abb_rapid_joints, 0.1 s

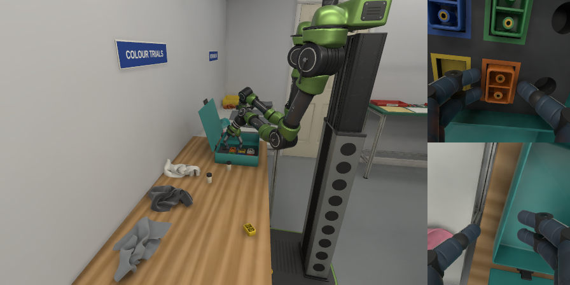R joints 27 -3 123 -26 -89 -144, 406 -440 1001, 0 -1 -100, -35 94 0, 42, tips 0 -30 145, 12 30 147, -12 29 147. L joints -55 16 85 -33 -78 -123, 430 -172 915, 0 0 -100, 100 3 0, 40, tips 0 30 145, 12 -29 146, -12 -26 146. Torso joints 719. Base. Camera 270 1124 1494, 20 -90 -38, -98 -21 0
T_ROB_R: MoveAbsJ [26.7,-2.5,122.9,-26.1,-88.6,-144.3], vmax, fine, tool0;
T_ROB_R: g_MoveTo 41.9;
T_ROB_R: Set_thumb [0.0,-29.8,145.3];
T_ROB_R: Set_index [11.5,29.8,147.0];
T_ROB_R: Set_middle [-11.5,28.6,146.5];
T_ROB_L: MoveAbsJ [-54.8,15.8,85.3,-33.2,-78.2,-123.3], vmax, fine, tool0;
T_ROB_L: g_MoveTo 40.2;
T_ROB_L: Set_thumb [0.0,30.1,145.2];
T_ROB_L: Set_index [11.5,-28.6,145.8];
T_ROB_L: Set_middle [-11.5,-25.8,145.8];
Set_torso [719.4];
Set_base [0.0,0.0,0.0];

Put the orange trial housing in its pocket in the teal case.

T_ROB_R: g_MoveTo 42.3;
T_ROB_R: Set_thumb [0.0,-29.5,145.2];
T_ROB_R: Set_index [11.5,29.8,146.8];
T_ROB_R: Set_middle [-11.5,28.7,146.5];
T_ROB_L: MoveAbsJ [-54.8,15.7,85.2,-33.1,-78.2,-123.3], vmax, fine, tool0;
T_ROB_L: g_MoveTo 23.7;
T_ROB_L: Set_thumb [0.0,23.9,144.1];
T_ROB_L: Set_index [11.5,-23.9,145.9];
T_ROB_L: Set_middle [-11.5,-23.1,145.9];
Set_base [0.0,-0.1,0.0];
